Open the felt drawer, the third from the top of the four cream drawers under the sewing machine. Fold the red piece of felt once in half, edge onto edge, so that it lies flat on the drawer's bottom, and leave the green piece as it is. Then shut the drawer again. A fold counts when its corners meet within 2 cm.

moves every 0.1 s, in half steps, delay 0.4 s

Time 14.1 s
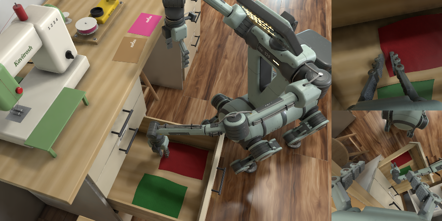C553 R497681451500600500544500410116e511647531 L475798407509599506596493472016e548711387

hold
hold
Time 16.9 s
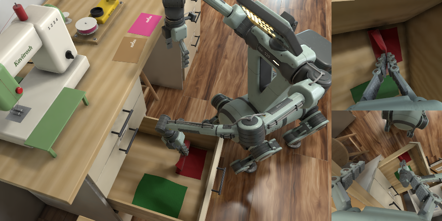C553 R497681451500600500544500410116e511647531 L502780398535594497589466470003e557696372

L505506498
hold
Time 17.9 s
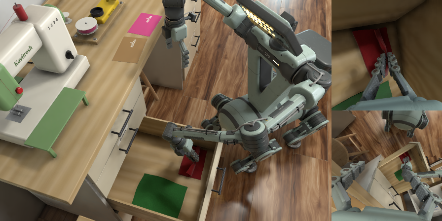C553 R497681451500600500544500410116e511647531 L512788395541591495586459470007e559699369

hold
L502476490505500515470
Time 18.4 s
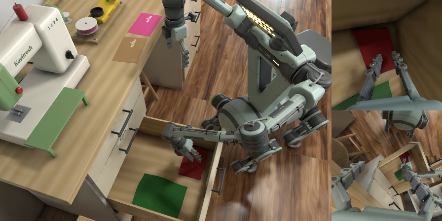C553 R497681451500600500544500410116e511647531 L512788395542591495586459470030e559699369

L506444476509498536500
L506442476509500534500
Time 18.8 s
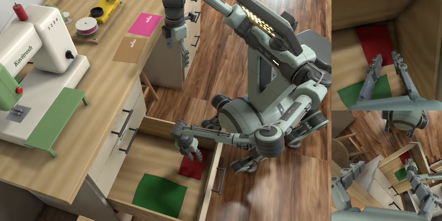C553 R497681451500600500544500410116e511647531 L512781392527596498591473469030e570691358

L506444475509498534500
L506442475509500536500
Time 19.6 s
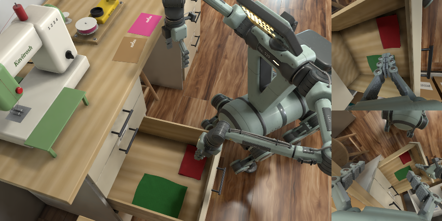C553 R497681451500600500544500410116e511647531 L515754380469594513589534470000e611685339

L577486446510500528500
L586498445509500525500
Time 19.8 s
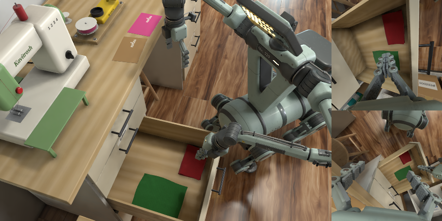C553 R497681451500600500544500410116e511648531 L516748377456588516584547473000e622687337

L586514445510500524500
L578526450508500523500
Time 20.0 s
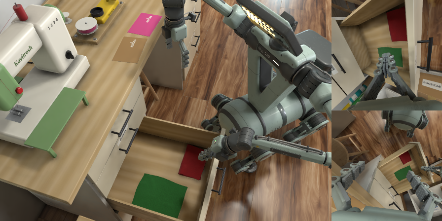C553 R497681451500600500544500410116e511648531 L520744373445581518577558474000e635691337

L545552467505500515500
L507574490
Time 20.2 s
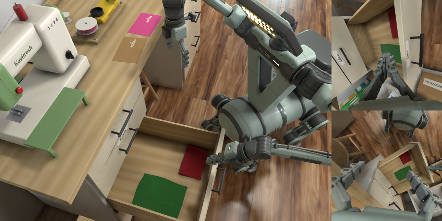C553 R497681451500600500544500410116e511648531 L526742369438576520572565476000e651697340

L479572504
L463552510
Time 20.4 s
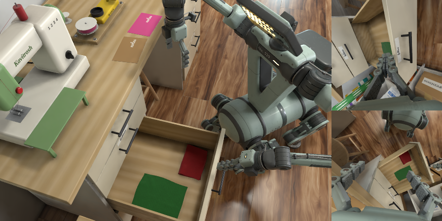C553 R497681451500600500544500410116e511648531 L536743363431568523565573478000e666703345

L455528514
L452510516
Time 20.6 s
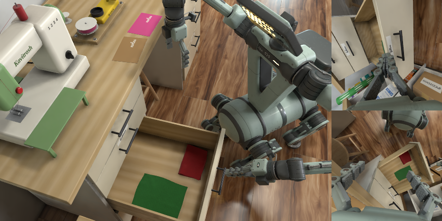C553 R497681451500600500544500410116e511648531 L543748357425561525558579481000e674705350

L435500520
Re499500502 L416500525e408478465
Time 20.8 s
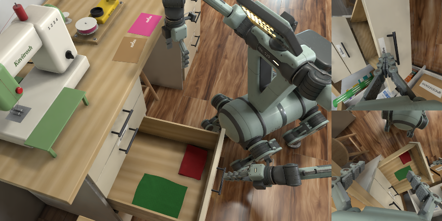C553 R497681451500600500544500410116e511647530 L541757357425561525558579481000e671704348

L400500531e389472466
L397498532e383472474
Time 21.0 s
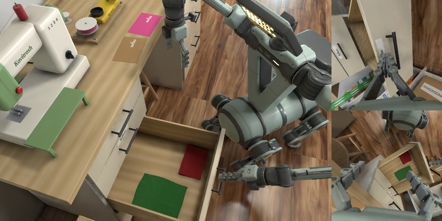C553 R497681451500600500544500410116e511647530 L536760359425561525558579481000e665703345

L395498533e379476483
L395498533e384478492
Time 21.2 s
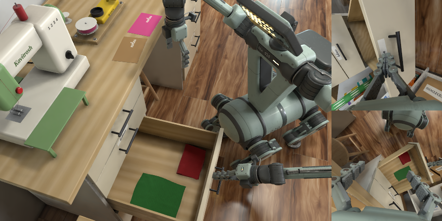C553 R497681451500600500544500410116e511647531 L530760361425561525558579481000e658702342

L395498533e382482502
L397498532e389488510
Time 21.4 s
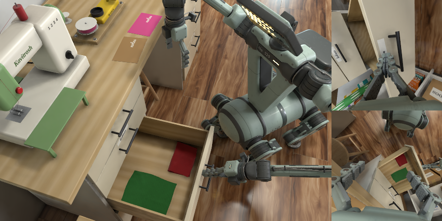C553 R497681451500600500544500410116e511647531 L519761365425562525558579481000e646699338

L397498532e395494516
L395498532e397498523
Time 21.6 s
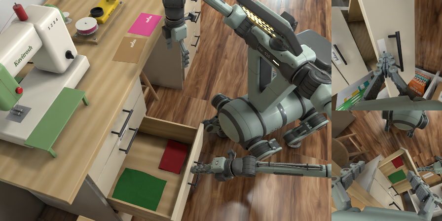C553 R497681451500600500544500410116e511647531 L508761369425562525559579481000e632696336

L395498532e398500531
L397498532e405506536
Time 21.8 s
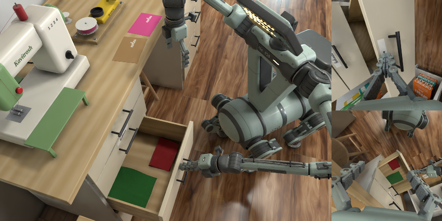C553 R497681451500600500544500410116e511647531 L496761373425562525559579481000e619694337

L401498530e412514539
L408498528
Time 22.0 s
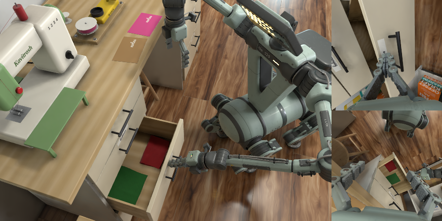C553 R497681451500600500544500410116e511647531 L488760375425562525559579481000e607693339

L428498522
L447498517
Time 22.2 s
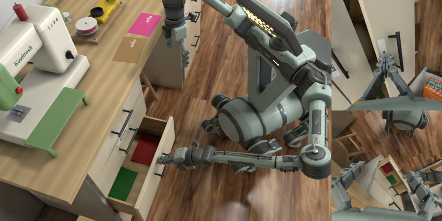C553 R497681451500600500544500410116e511648530 L476760379425562525559579481000e595693343

L463500510
L473500506
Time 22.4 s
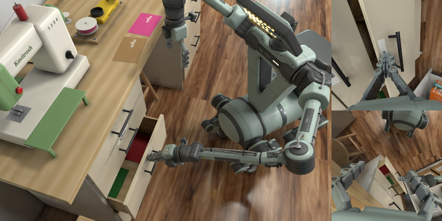C553 R497681451500600500544500410116e511648530 L462760384425562525559579481000e585695347

L483500504
L488500503
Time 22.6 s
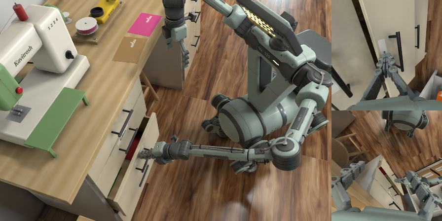C553 R497681451500600500544500410116e511647530 L454760387425562525559579481000e578697351

L490500502
L493500501
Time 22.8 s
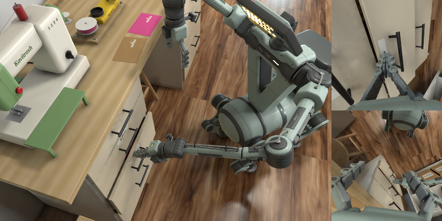C553 R497681451500600500544500410116e511648531 L450760388425562525559579481000e575699354

L494500499
L496500500
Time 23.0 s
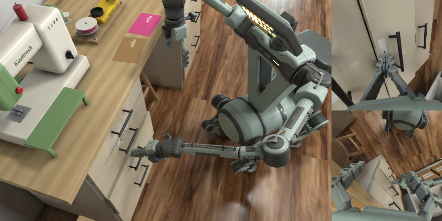C553 R497681451500600500544500410116e511648531 L447760389425562525558579481000e573700355

L496500500
hold
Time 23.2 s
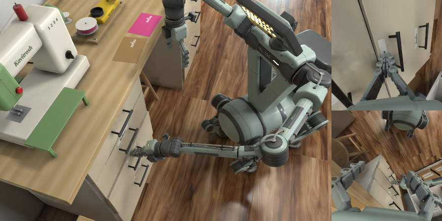C553 R497681451500600500544500410116e511648531 L446760389425561525558579481000e572700356

L495500502
hold
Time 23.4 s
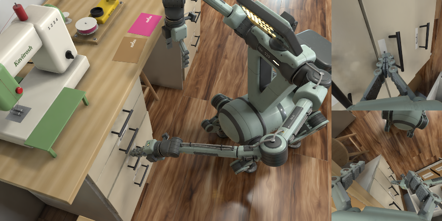C553 R497681451500600500544500410116e511648530 L446760389425561525558579481000e572700356

L495500502
hold
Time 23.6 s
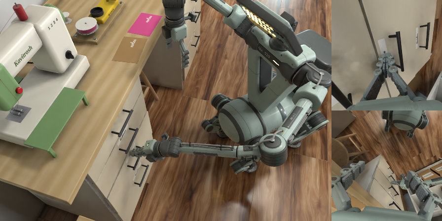C553 R497681451500600500544500410116e511648530 L446760389425561525558579481000e572701356

hold
hold
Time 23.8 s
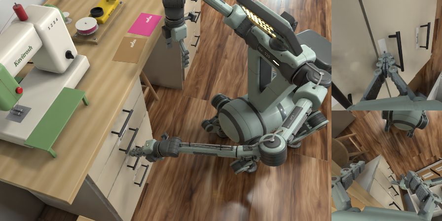C553 R497681451500600500544500410116e511648530 L445760390425561525558579481000e571701356

L497500501
L496500500
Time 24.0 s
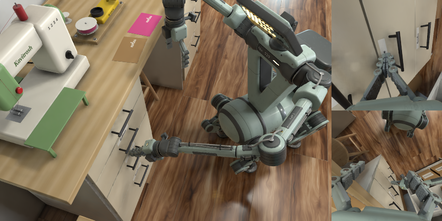C553 R497681451500600500544500410116e511648530 L445760390425561525558579481000e571701357

L495500502
L493500501
L492500503
L490500502
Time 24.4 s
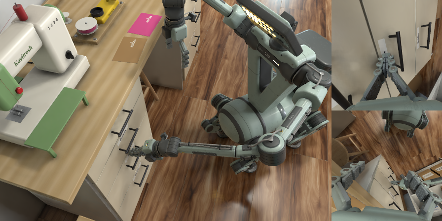C553 R497681451500600500544500410116e511648530 L445760390425561525558579481000e571701357

hold
hold
L515492495499500502540
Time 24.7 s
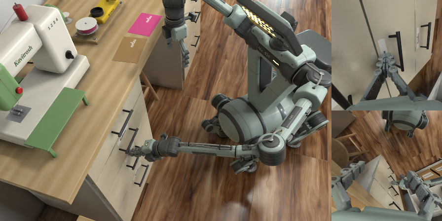C553 R497681451500600500544500410116e511648530 L445760390425562525559579481000e571701357

L540484487499500502540e538472473
L568478479500500500540e558460461
L580474475501500498540e573462457
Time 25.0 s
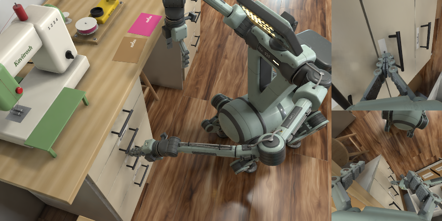C553 R497681451500600500544500410116e511648530 L445760390425562525559579481000e571701357

L584474475501500498540e581468458
L582474476501500498540e578476464
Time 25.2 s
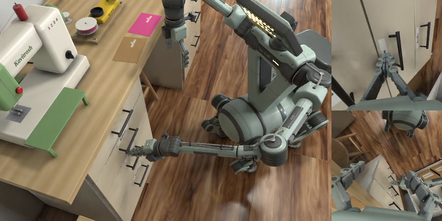C553 R497681451500600500544500410116e511648530 L447759389425561525558579480000e572700356

L564480482501502498540e564488473
L542486488500502500530e542496483
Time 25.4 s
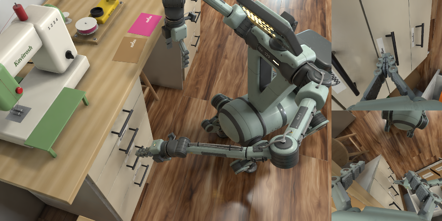C553 R497681451500600500544500410116e511648531 L455756386425561525558579480000e578695352

L522496494e523496492
L508500497501500498500
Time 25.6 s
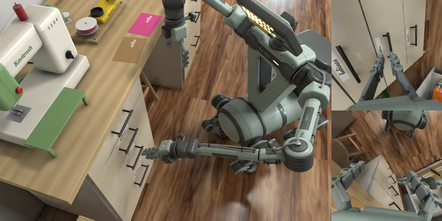C553 R497681451500600500544500410116e511648530 L464753383425561525558579481023e586692347

hold
hold
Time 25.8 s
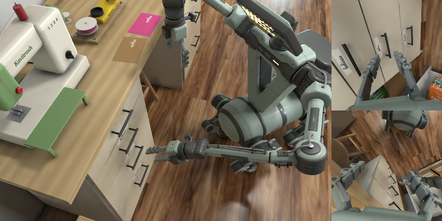C553 R497681451500600500544500410116e511647531 L470751381425561525558579481051e594690344

hold
hold
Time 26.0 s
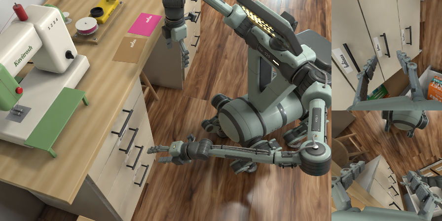C553 R497681451500600500544500410116e511647531 L472750381425561525558579480060e596689343

hold
hold
